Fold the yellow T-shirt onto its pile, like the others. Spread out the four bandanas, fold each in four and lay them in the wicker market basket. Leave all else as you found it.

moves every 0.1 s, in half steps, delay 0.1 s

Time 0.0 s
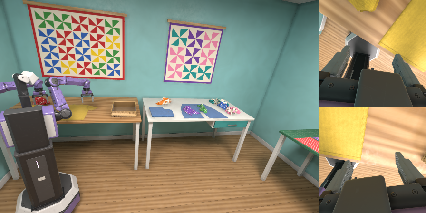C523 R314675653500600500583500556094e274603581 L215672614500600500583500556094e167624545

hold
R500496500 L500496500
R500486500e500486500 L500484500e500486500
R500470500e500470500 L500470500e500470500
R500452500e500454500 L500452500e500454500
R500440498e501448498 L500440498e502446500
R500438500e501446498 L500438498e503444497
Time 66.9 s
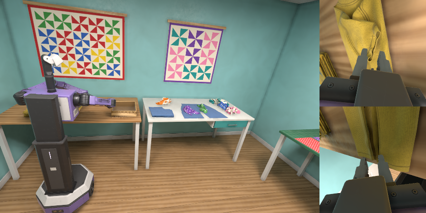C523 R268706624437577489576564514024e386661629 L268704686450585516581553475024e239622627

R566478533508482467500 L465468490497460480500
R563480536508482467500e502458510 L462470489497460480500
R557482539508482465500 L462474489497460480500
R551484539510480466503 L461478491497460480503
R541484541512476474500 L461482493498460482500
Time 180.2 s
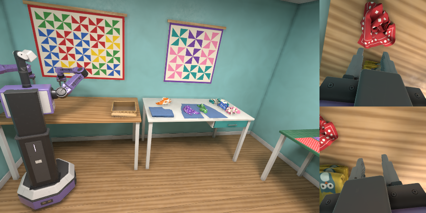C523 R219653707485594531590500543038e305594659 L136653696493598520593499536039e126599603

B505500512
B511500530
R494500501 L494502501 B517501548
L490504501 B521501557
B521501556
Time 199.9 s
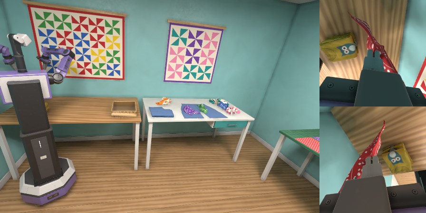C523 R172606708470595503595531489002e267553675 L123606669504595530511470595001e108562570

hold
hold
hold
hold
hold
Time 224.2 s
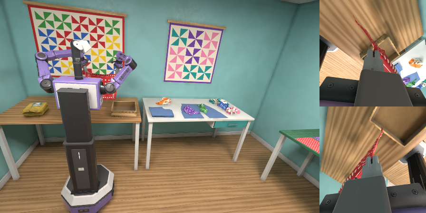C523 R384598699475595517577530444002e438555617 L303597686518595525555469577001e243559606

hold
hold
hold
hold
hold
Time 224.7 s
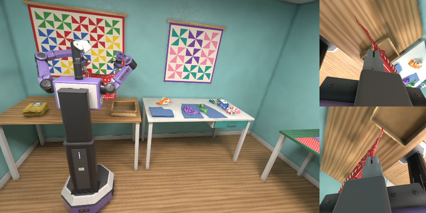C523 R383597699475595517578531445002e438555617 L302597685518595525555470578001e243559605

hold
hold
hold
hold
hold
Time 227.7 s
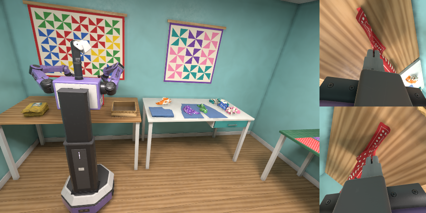C523 R335646721466591524575541449002e404571646 L255647706523591535551459575001e223587606

R517572419e523480486 L517574419
R518570417 L516570417
R516568416500498502500 L516568417
R516570417 L516568417501500498500
R516570417500500502500 L516568417
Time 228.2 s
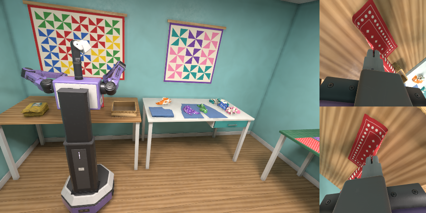C523 R339663704465590524575543449002e408566643 L258663688524590536551457575001e214593594

R516570417 L516570416
R516570416 L516570416
R516570417 L516572417
R517574421 L517574421
R516576424 L516578424
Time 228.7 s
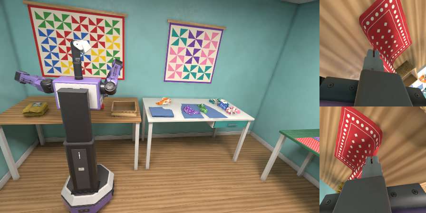C523 R342680684464590525574544449002e396561640 L262680668524590536550456575001e208600581

R516578424 L516578424
R514578424e398526495 L516580424
R516578424 L516576424
R515576422e411548500 L515576422
R517572419e443554510 L515574420
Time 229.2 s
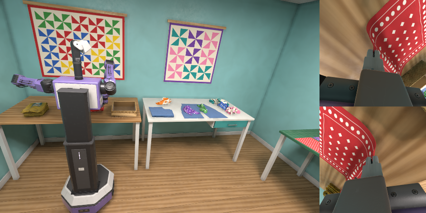C523 R345696669464590524574543449002e379565639 L265696653524590536550456575001e207604577

R516570417e470560522 L516570417
R517564413e491562529 L519564413
R519556411e506564533 L519556411
R518542415e516556531 L518542415
R516532424e521550528 L516530424
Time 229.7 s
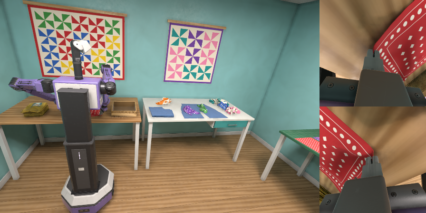C523 R349712648464590524574543449002e373580645 L269712633524590536550456575001e206611569

R512520441e513538517 L512518441
R508512457 L510512456
R504506474 L504506474
hold
hold
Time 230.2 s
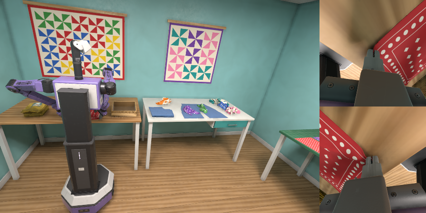C523 R351716638464590525574544449002e374586647 L271716622524590536550456575001e206613564

hold
hold
Re544510518
Re586522532
Re615532537
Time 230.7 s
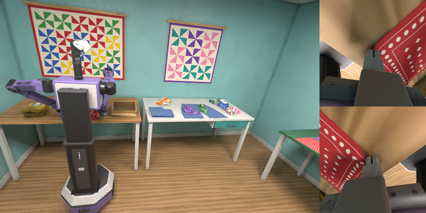C523 R351716637464590525574543449002e375586648 L271716622524590536550456575001e206613564

Re623538531 L502500501
R502500500e621544521
Re618550511
Re618552503
Re616560493
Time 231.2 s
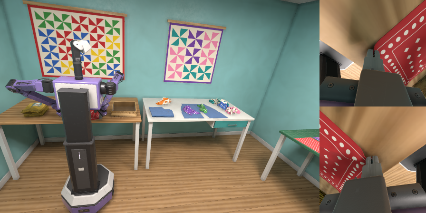C523 R351716637464590525574543449002e401594654 L271716622524590536550456575001e206613564

Re612566484
Re607568475
Re601572466
Re595572459
Re570554466
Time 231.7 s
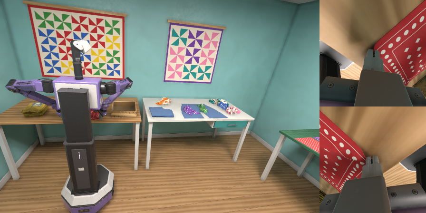C523 R351716637464590524574543449002e429611649 L271716622524590536550456575001e206613564

hold
hold
hold
hold
R499492502500500498500 L499492502500498500500
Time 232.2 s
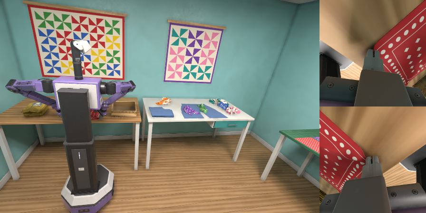C523 R351716637464590524574543449002e434615646 L271716622524590536550456575001e206613564

R500484506497502497500 L498482507496496501500
R497470513496506493500 L497468513493494504500
R497460519494508491500 L495458520491492506500
R493448531491514488500 L493448529487486507500
R491440539488520486500 L491442537484478508500
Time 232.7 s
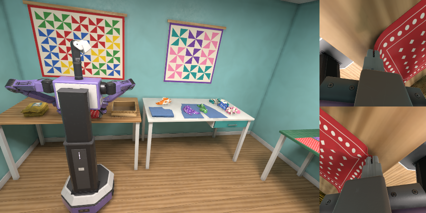C523 R351709641470593523574538444002e431607648 L270709625520592533548462579001e206611563

R490436544488526485500 L492436543482474509500
R491438546488528485500e479448505 L493436545482472509500
R491438548486530485500 L491436548481470507500
R491438548484532487500 L491438548481468507500
R491438548484534487500 L490440548481466507500
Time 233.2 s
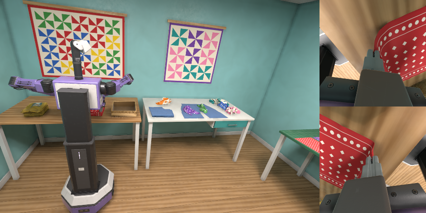C523 R349695651485597518563524426002e427595649 L269695635508597522531476592001e206606574

R491442548482536488500 L490442548481464507500
R490448548482538488500 L490448550481462505500
R489454546483538490500 L490454548480462503500
R491466539485532491500 L492466541484468500500
R495476530488526495500 L493476531488476501500
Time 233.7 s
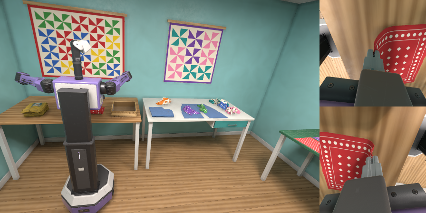C523 R346684661496600508542509410002e423590649 L266684645501600509505491599001e210599586

R498488517 L498488517492486500500
hold
hold
hold
hold
R500500500
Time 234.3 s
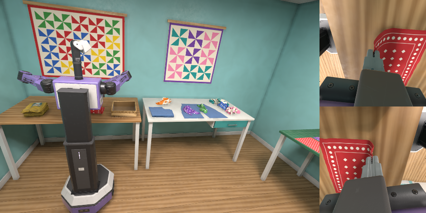C523 R346682663498600505536506407002e422590650 L266683648501600505499495600001e211598589

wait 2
B503500500
B514500500
B530500500
L498502507 B545500501
B553500501
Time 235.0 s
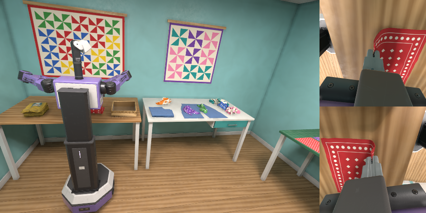C523 R345682667498600506536507407002e421590655 L266682652500600506499494600001e210598594

B555500500
B549500500
B537500500
B520500500
hold
